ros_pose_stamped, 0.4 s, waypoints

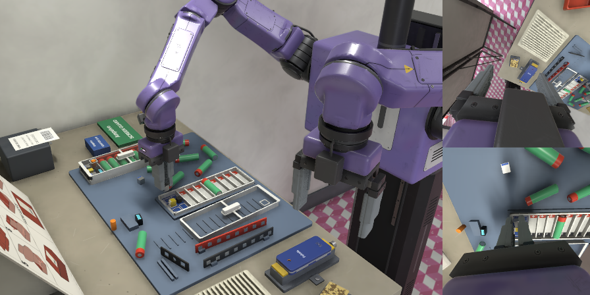R 530 -225 860, 0 0 -100, -99 -12 0, 13. L 522 256 1067, 0 0 -100, 27 -96 0, 94. Base. Camera 990 600 1505, -52 -68 -51, -80 61 0
right_pose: {position: {x: 0.5302, y: -0.2253, z: 0.8600}, orientation: {x: 0.748, y: -0.664, z: 0.001, w: 0.001}}
right_gripper: {position: 0.0132}
left_pose: {position: {x: 0.5221, y: 0.2559, z: 1.0673}, orientation: {x: 0.991, y: 0.137, z: -0.001, w: 0.000}}
left_gripper: {position: 0.0940}
base: {forward: 0.0000, left: 0.0000, turn_left: 0.000}

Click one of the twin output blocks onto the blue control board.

right_pose: {position: {x: 0.5292, y: -0.2170, z: 0.8591}, orientation: {x: 0.693, y: -0.721, z: -0.002, w: -0.002}}
right_gripper: {position: 0.0000}
left_pose: {position: {x: 0.5222, y: 0.2556, z: 1.0673}, orientation: {x: 0.991, y: 0.137, z: -0.001, w: 0.000}}
base: {forward: 0.0000, left: 0.0000, turn_left: 0.001}
